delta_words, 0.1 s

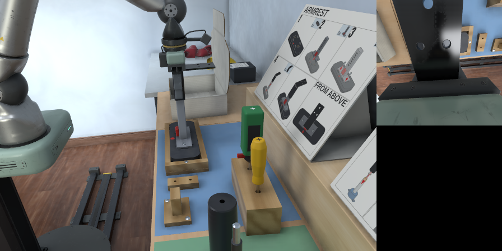R -50 288 822, -1 100 0, 6 0 -100, 49. Camera 485, -3 44 90, 100 7 0

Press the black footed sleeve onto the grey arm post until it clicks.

R down 11 tipaway 0 close 10
